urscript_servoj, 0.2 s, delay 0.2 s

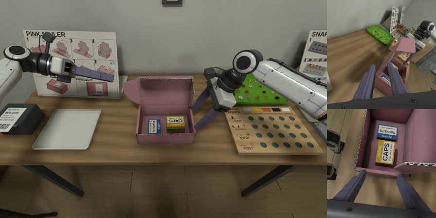R joints 62 37 -64 84 85 -81 -50, 517 -127 881, -1 39 -92, 100 2 0, 80. L joints 56 38 -37 54 117 -83 -38, 603 196 999, 15 -91 -39, -69 -37 62, 31. Torso joints 382. Base. Head 0 49. Camera 146 0 1349, 66 0 -75, 0 -100 0
servoj([1.0870, 0.6390, -1.1100, 1.4725, 1.4777, -1.4203, -0.8748]) # right
rq_move(96) # right
servoj([0.9764, 0.6657, -0.6524, 0.9475, 2.0478, -1.4433, -0.6637]) # left
rq_move(194) # left
set_torso([0.382])
set_base([0.000, 0.000, 0.0000])
set_head([0.0007, 0.8515])

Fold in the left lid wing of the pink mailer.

servoj([1.0753, 0.6317, -1.1263, 1.4656, 1.4546, -1.4084, -0.8753]) # right
servoj([1.0022, 0.6138, -0.6914, 0.9689, 1.8485, -1.3844, -1.1177]) # left
rq_move(238) # left
set_base([0.000, 0.000, 0.0001])
